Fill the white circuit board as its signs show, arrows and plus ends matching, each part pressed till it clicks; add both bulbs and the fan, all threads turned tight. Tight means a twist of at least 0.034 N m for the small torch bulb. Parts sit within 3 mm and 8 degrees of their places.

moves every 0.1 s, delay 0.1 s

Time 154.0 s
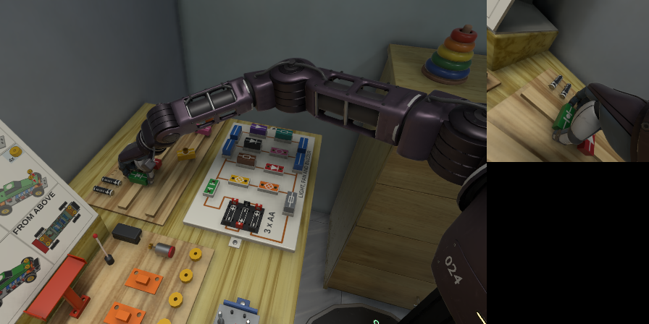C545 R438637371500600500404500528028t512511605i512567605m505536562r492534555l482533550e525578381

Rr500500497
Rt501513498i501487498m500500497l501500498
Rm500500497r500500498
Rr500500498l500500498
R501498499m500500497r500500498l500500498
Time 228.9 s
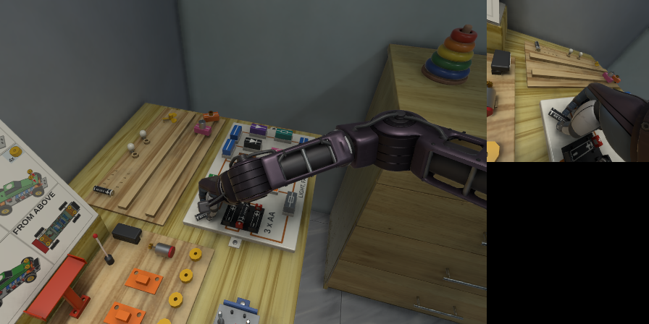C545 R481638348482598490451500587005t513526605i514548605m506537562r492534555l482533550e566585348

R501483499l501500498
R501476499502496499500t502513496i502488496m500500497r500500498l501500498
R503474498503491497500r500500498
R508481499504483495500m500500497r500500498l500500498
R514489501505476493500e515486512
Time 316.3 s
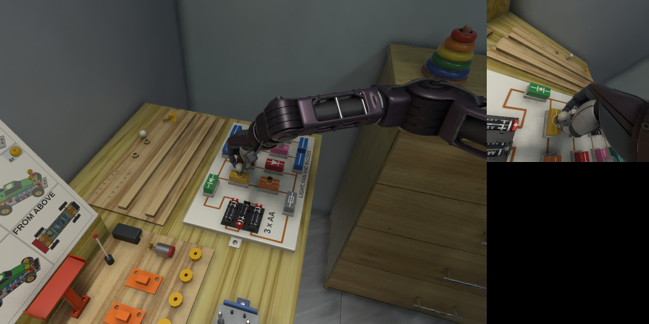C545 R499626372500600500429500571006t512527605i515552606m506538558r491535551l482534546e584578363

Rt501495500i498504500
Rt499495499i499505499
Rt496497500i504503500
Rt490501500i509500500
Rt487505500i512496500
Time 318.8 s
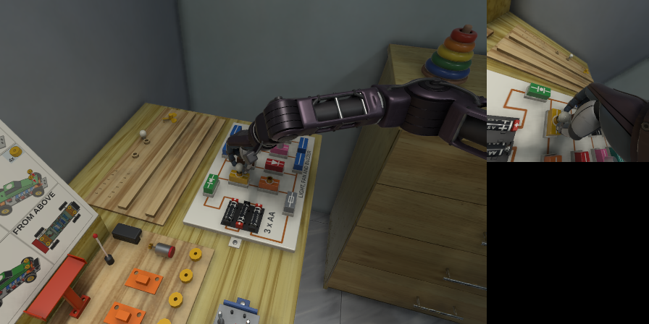C545 R499626372500600500429500571012t509523604i517557605m506538558r491535551l482534546e584578363

Rt494507500i506493500
Rt502510499i499490498
Rt509512498i494488497
Rt511512497i494488496
Rt511507499i495491497
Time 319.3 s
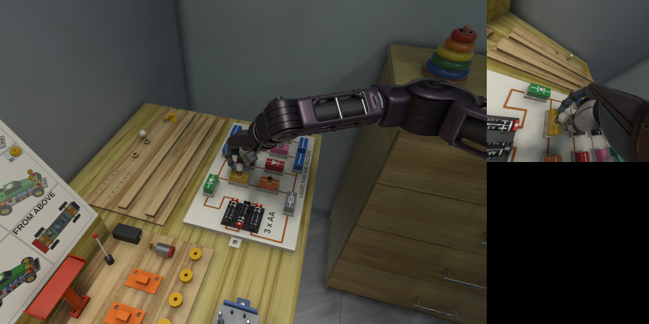C545 R499626372500600500429500571000t503532604i523548605m506538558r491535551l482534546e584578363

Rt511507498
Rt511508498
Rt510510497i495490496
Rt510511496i495490495
Ri495489495
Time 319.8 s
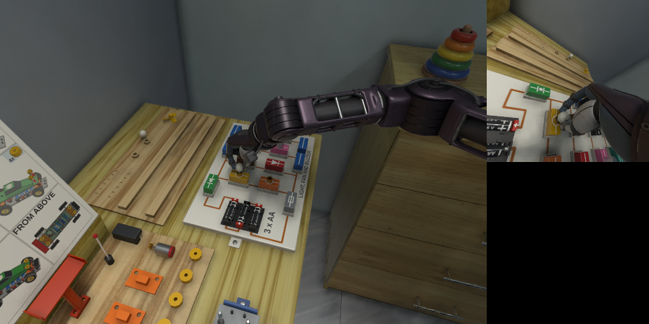C545 R499626372500600500429500571004t508528605i519551606m506538558r491535551l482534546e584578363

Rt509513495
hold
Ri500487496
Rt501498499i498502500
Rt501495499i499505500
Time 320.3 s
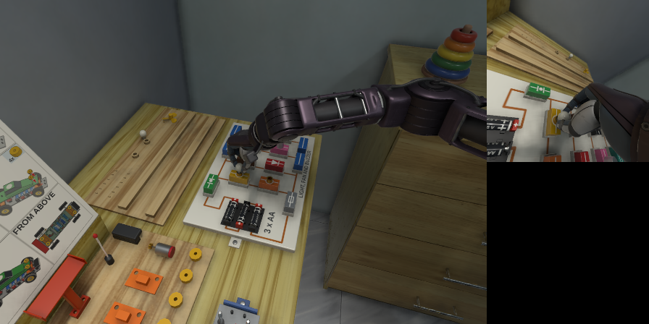C545 R499626372500600500429500571006t514527605i513552605m506538558r491535551l482534546e584578363

Rt499496500i501505500
R500500499t494498500i505502500
Rt489502500i510499500
Rt487505500i512495500
Rt491507500i508494500
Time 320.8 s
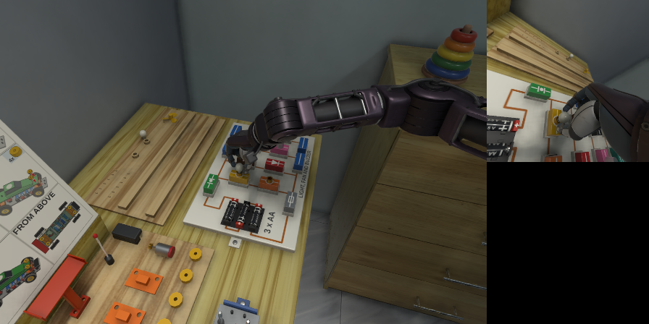C545 R499627372500600500429500571011t507524604i520556606m506538558r491535551l482534546e584578363

Rt499509500i502492499
Rt507512499i495488497
R501499499t510513498i493486496
Rt511508499i495491497
Rt511508498
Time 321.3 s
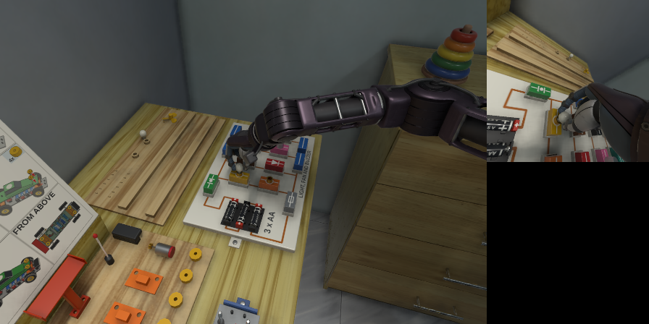C545 R499627372500600500429500571000t503531605i522548605m506538558r491535551l482534546e584578363

Ri496491496
Rt511509497i495491496
Rt511510496i495490495
Rt510512495i495489495
Rt509513495
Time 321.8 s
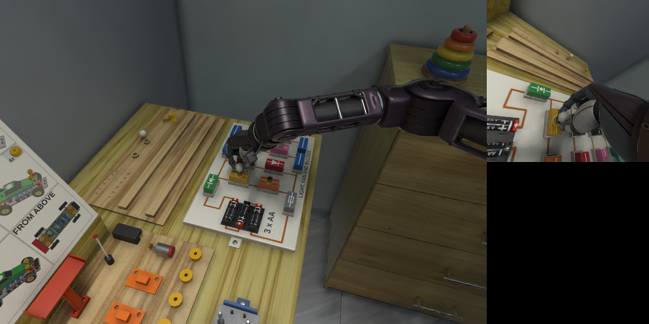C545 R499627372500600500429500571004t509528605i519551606m506538558r491535551l482534546e584578363

Rt508514495i497488496
hold
Rt502499500i498502500
Rt501496500i499504500
Rt500496499i499505499
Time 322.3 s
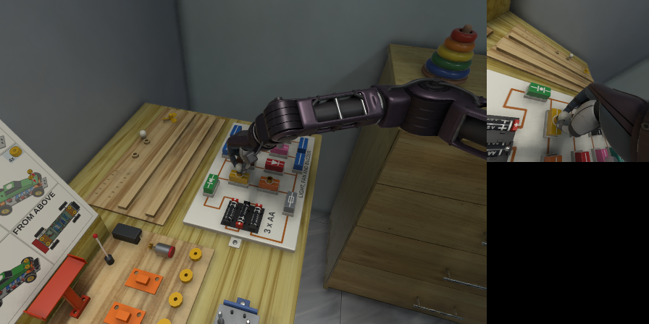C545 R499627372500600500429500571007t514526605i513553606m506538558r491535551l482534546e584578363

Rt497497499i503503499
Rt491500500i508500500
Rt488504500i512496500
Rt489506500i511494500
Rt496508499i505493499
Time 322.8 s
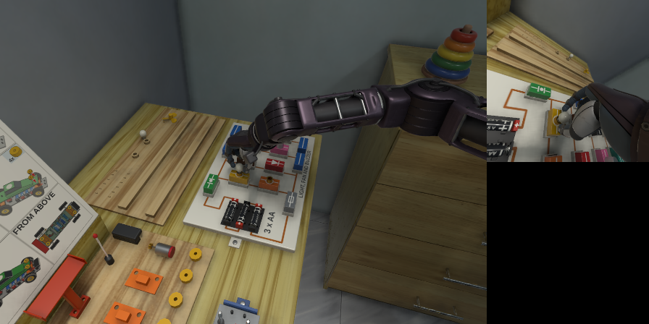C545 R499627372500600500429500571009t504525604i522554605m506538558r491535551l482534546e584578363

Rt504510499i498490498
Rt509513498i493487497
Rt511508499i494490497
hold
Rt510508498i495492496
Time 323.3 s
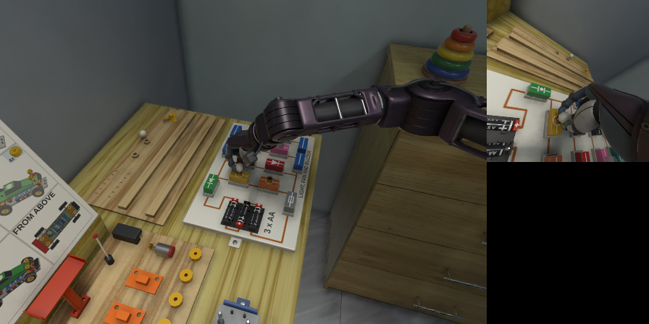C545 R499626372500600500429500571000t504531604i522548605m506538558r491535551l482534546e584578363

Rt510509497i495491496
Rt510510497
Rt510512496i496490496
Rt509513495
Ri496488496
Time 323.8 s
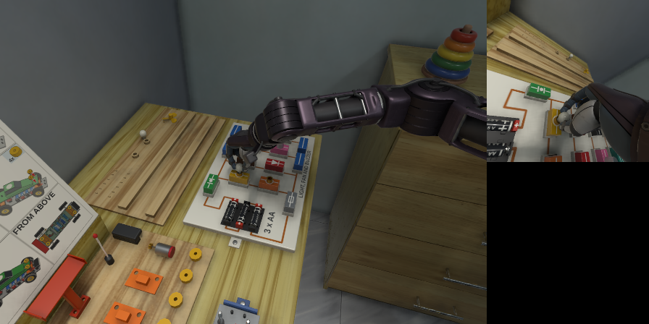C545 R499626372500600500429500571005t510527605i518551605m506538558r491535551l482534546e584578363

Rt507514495
Rt502500500i497501500
Rt500497500i499503500
Rt500495499i500505499
Rt498497499i502503499
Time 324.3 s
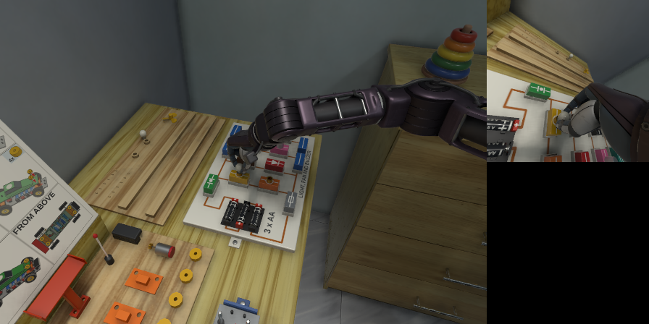C545 R499627372500600500429500571009t514525605i513554606m506538558r491535551l482534546e584578363

Rt493499500i506502500
Rt488503500i510498500
Rt487506500i511495500
Rt492507500i507493500
Rt501509499i501491499
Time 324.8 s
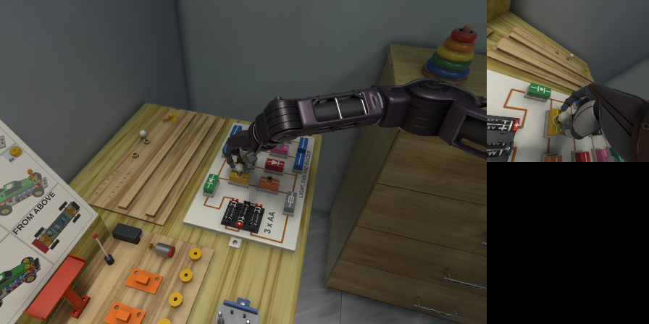C545 R499627372500600500429500571007t502526604i524554605m506538558r491535551l482534546e584578363

Rt508512498i495488497
Rt511513498i494487496
Rt511507499i495491497
hold
Rt511508498i495491496
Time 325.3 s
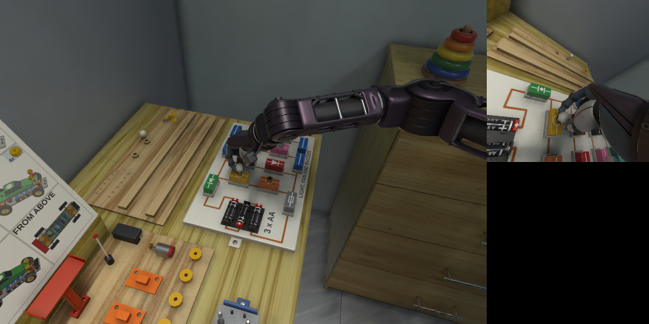C545 R499627372500600500429500571000t504531604i523548605m506538558r491535551l482534546e584578363

Rt511509497i495491496
Rt511510496i495490495
R501500499t511511495i495489495
Rt510513495
Ri497488495
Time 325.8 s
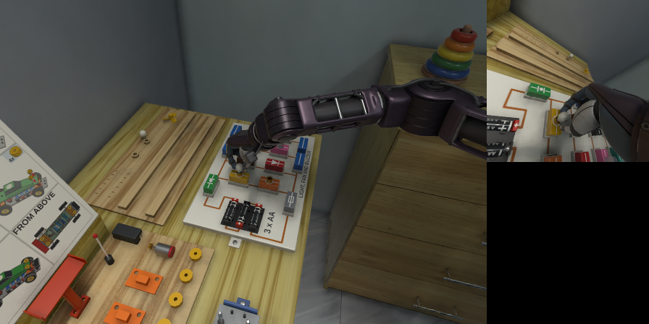C545 R499627372500600500429500571005t510527604i517551605m506538558r491535551l482534546e584578363

Ri499487496
Rt502499500i498502500
Rt500496500i499505500
Rt499495500
Rt495497500i504503500
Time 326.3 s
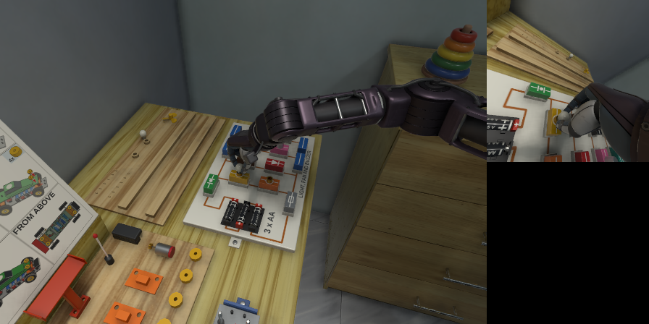C545 R499627372500600500429500571009t514525605i513555605m506538558r491535551l482534546e584578363

Rt490501500i509499500
Rt487505500i512496500
Rt490507500i509494500
Rt497508499i503492499
Rt506511498i497489497
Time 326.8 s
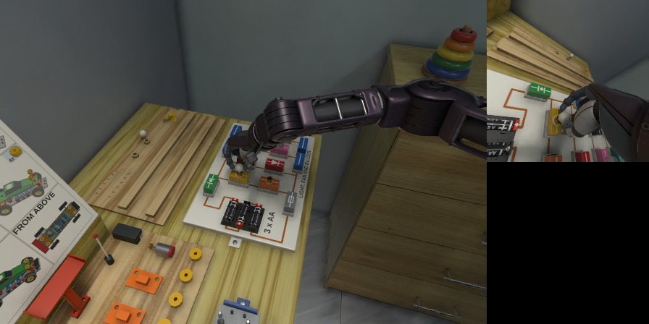C545 R499627372500600500429500571006t501527605i525552605m506538558r491535551l482534546e584578363

Rt511513497i494487496
Rt512508499i495491497
hold
Rt510507498i495491496
Rt510509497
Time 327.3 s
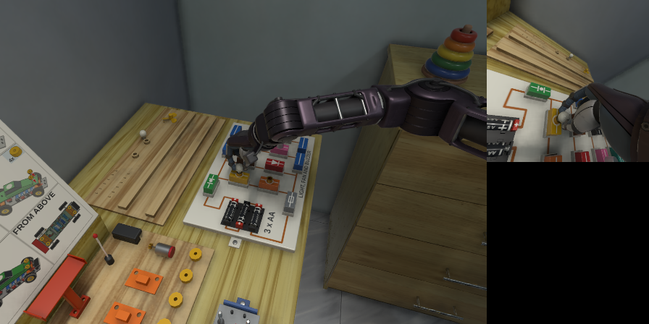C545 R499627372500600500429500571000t505530605i522549605m506538558r491535551l482534546e584578363

Rt510510496i495490495
Rt510511496i495489496
Rt510512495
Rt509513495i497488496
Rt507514495
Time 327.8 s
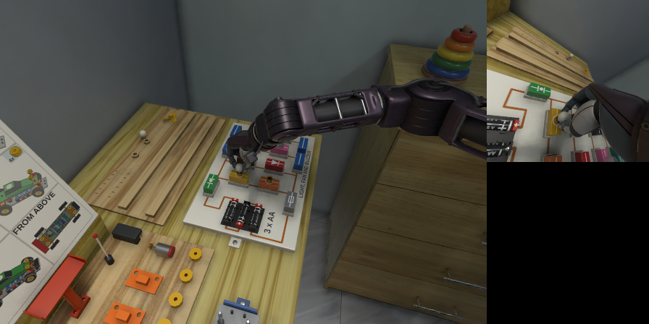C545 R499627372500600500429500571006t511527605i515552606m506538558r491535551l482534546e584578363

Rt502500500i499500500
Rt500497500i499504500
Rt500495500i500505500
Rt497497499i502503499
Rt492499500i507501500
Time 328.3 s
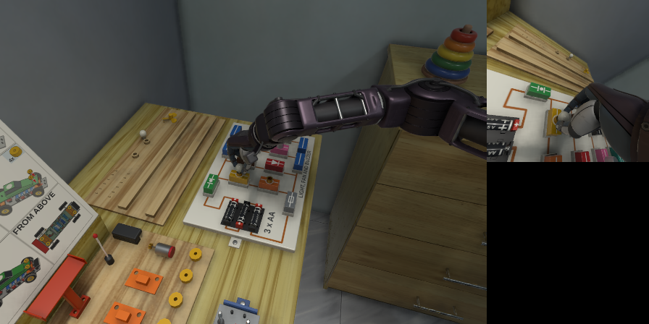C545 R499627372500600500429500571011t514524605i513556605m506538558r491535551l482534546e584578363

Rt488503500i511497500
Rt488506500i511494500
Rt494508499i506493499
Rt502510499i499490498
Rt509512498i494488497
